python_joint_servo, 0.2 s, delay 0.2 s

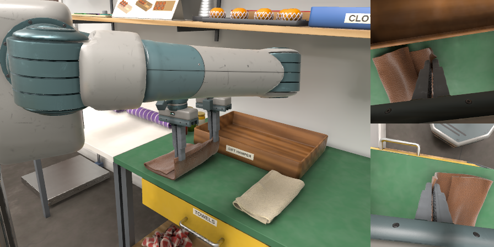R joints 87 5 -103 112 82 -84 86, 442 55 90, 3 -9 -100, -36 93 -9, 4. L joints 78 33 -88 97 79 -81 -94, 630 131 88, 5 -9 -100, 37 -93 10, 5. Torso joints 714. Base. Camera 40 -682 529, 46 81 -36, 87 -48 3
right.servo_j([1.514, 0.091, -1.796, 1.952, 1.424, -1.474, 1.508])
right.gripper.move(0.004)
left.servo_j([1.363, 0.570, -1.535, 1.699, 1.378, -1.416, -1.633])
left.gripper.move(0.005)
torso.move(0.714)
base.move(0.000, 0.000, 0.000)

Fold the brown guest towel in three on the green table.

right.servo_j([1.513, -0.171, -1.822, 1.782, 1.464, -1.574, 1.599])
left.servo_j([1.295, 0.807, -1.486, 1.845, 1.383, -1.282, -1.732])
left.gripper.move(0.004)
torso.move(0.715)
